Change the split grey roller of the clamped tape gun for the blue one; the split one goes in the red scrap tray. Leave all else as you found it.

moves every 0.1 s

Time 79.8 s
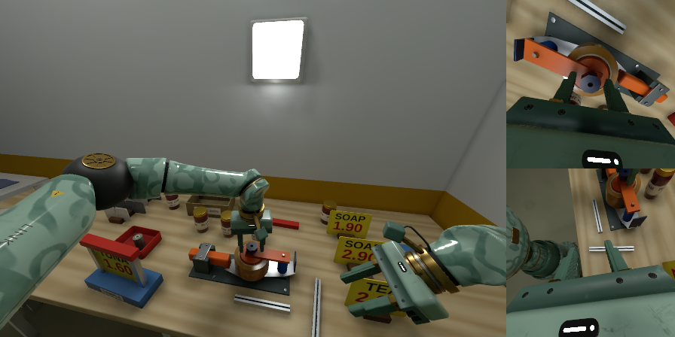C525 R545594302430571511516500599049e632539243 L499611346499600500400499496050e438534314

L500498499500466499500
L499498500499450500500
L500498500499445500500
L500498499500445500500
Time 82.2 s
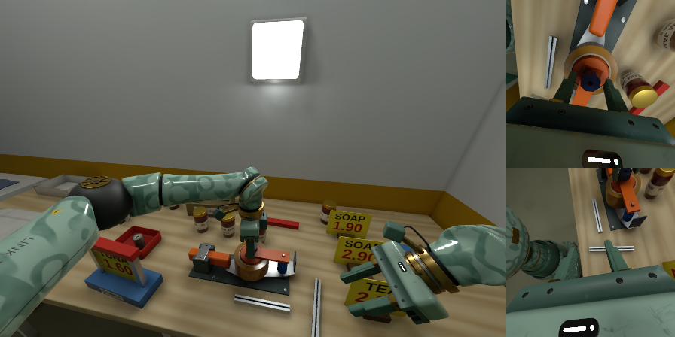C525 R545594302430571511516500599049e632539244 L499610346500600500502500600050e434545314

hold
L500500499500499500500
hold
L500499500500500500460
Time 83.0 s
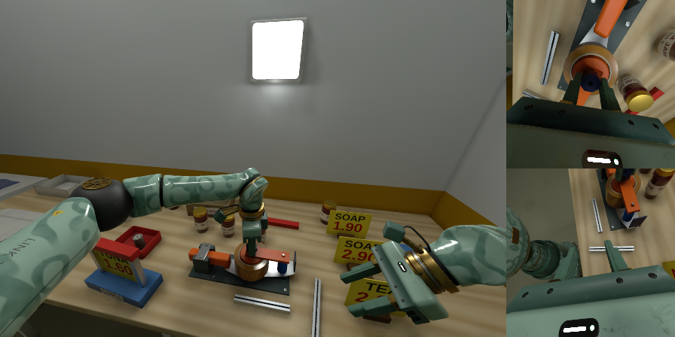C525 R545594302430571511516500599049e632539244 L500611346500600500498500600032e434546314

L500500500501533500490
L500500500501547500500
L500500500501551500500
L500500500501552500500
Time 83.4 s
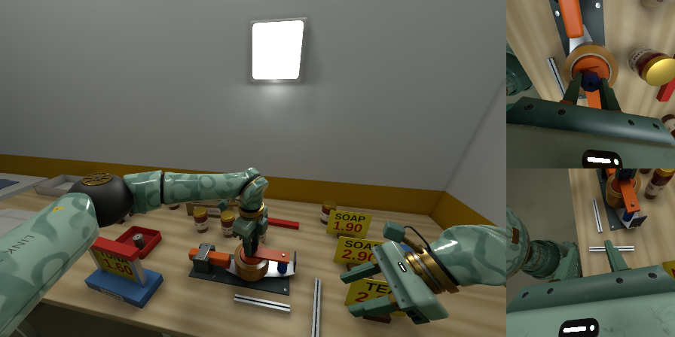C525 R545594302430571511516500599049e632539244 L500611346500600499562501578032e435544314

L500500500501553500500
L500500500501552499500
L500500500502552499500
L500500500502552499500
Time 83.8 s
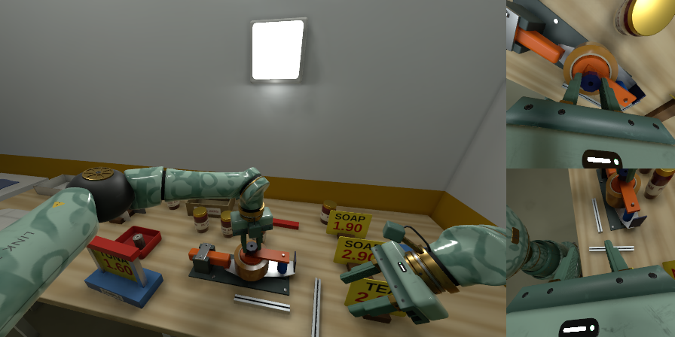C525 R545594302430571511516500599049e632539244 L499611346499600499599501512032e436541314

L500500500502552499500
L500500499501552498500
L500500499501553498500
L500500499501552498500
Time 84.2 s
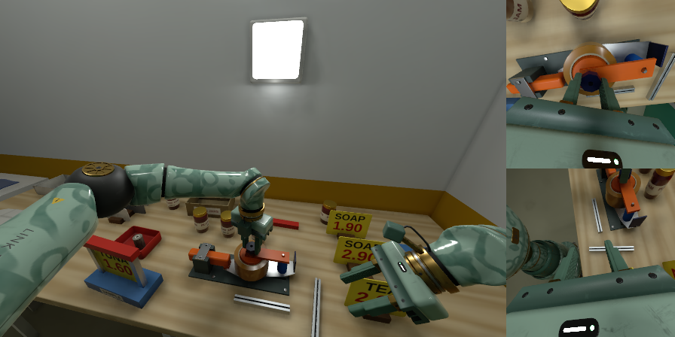C525 R545594302430571511516500599049e632539243 L499611346498600500578501438032e436538314

L501500499501552498500
L501501499501551498500
L501501499500552498500
L500501499500552498500
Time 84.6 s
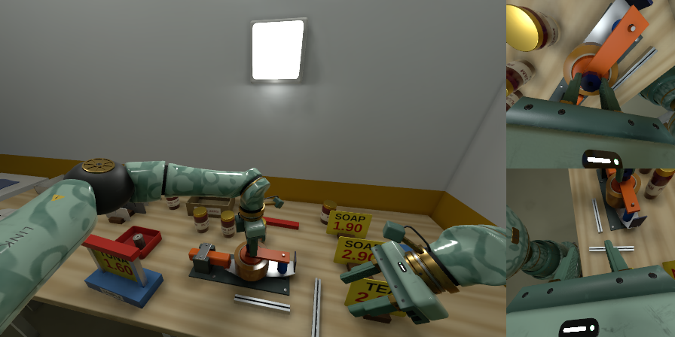C525 R545594302430571511516500599049e632539244 L499611346499600500512500401032e437536314

L500501499500552498500
L500501499500552498500
L501501499500552498500
L501501499500552499500
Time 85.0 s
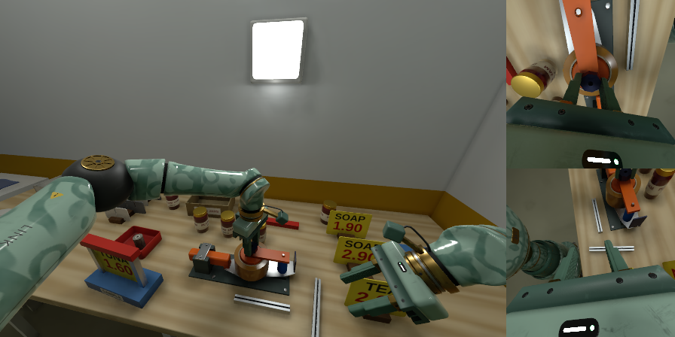C525 R545594302430571511516500599049e632539244 L499611346499600501438500421032e437535314

L501501499500551499500
L500501499500552499500
L500501499500552499500
L500501499500540499500
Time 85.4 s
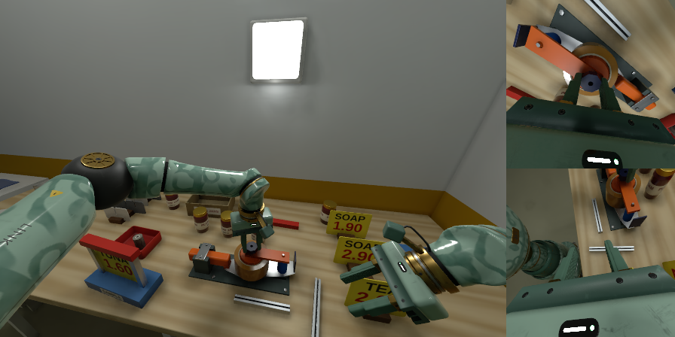C525 R545594302430571511516500599049e632539244 L499611346499600501401499486032e438534314

L501501499500520499500
hold
hold
L500501499499500499518
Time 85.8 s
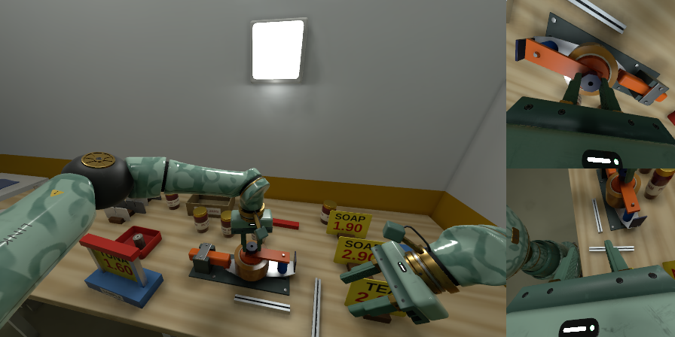C525 R545594302430571511516500599049e632539244 L499611346499600500400499496032e438533314

hold
L500501499500499499500
hold
L500499499500496500500
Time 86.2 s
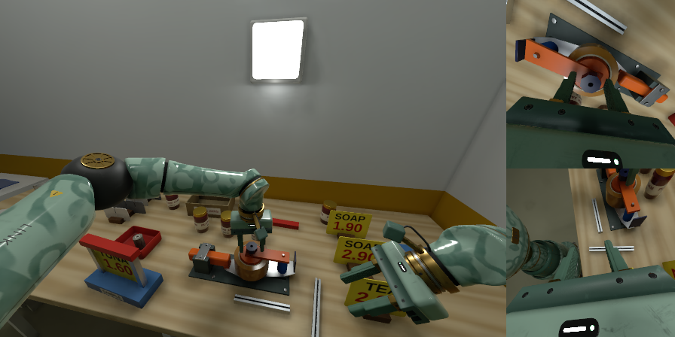C525 R545594302430571511516500599049e632539244 L499611346500600500400500495050e438534314

L500499499500477500500
L500498500500456500500
L500498500499446500500
L500498500499445500500
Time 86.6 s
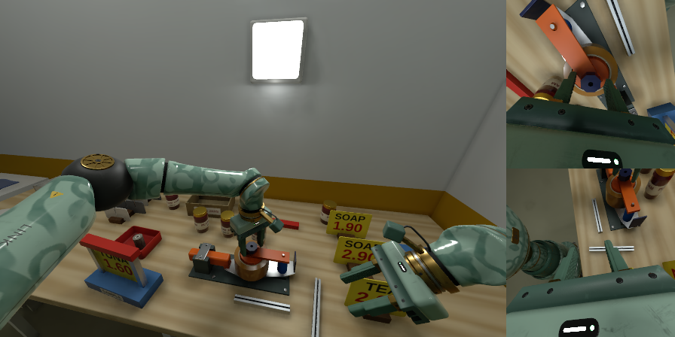C525 R545594302430571511516500599049e632539244 L500611346500600500423500436050e437534314

L500499500500445500500
L500499499500445500500
L500498499500445500500
L499498500500445500500
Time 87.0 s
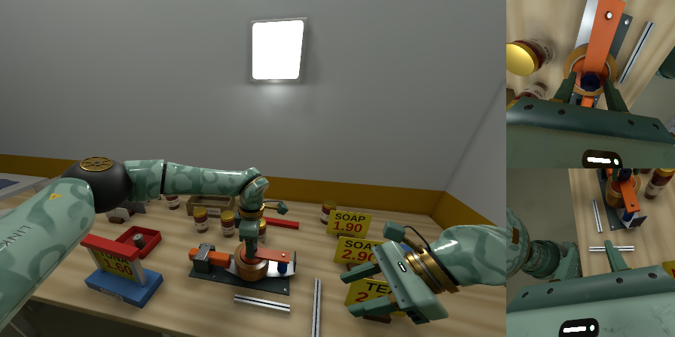C525 R545594302430571511516500599049e632539243 L500610346500600500495500400050e437536314

L499499500499445500500
L500499499499445500500
L500499499500445500500
L500499499500445500500
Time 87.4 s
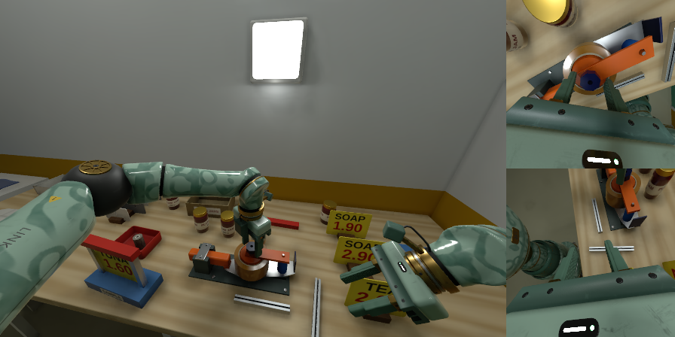C525 R545594302430571511516500599049e632539244 L500610346500600500571500430050e436537314

L500499500499445500500
L500500500499445500500
L499500500500445500500
L499499500500445500500
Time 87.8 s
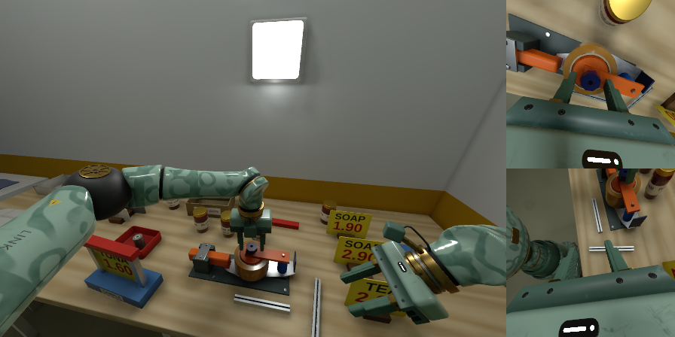C525 R545594302430571511516500599049e632539243 L499610346500600500600500505050e435540314

L500499499499445500500
L500500499499445500500
L500500500499445501500
L500499500499446500500
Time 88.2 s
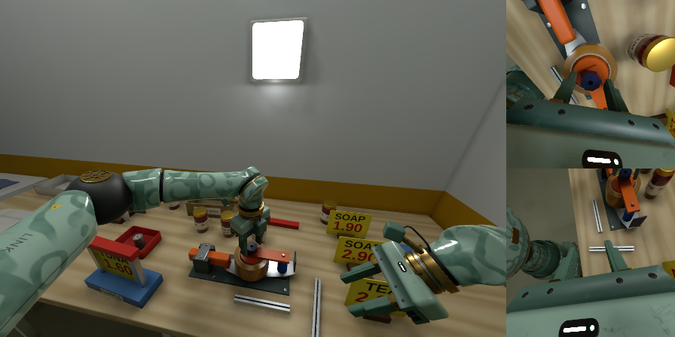C525 R545594302430571511516500599049e632539243 L500610346500600500564500577050e435542314

L500500499500445500500
L500501499500447500500
L500501500499460500500
L499502500499475500500
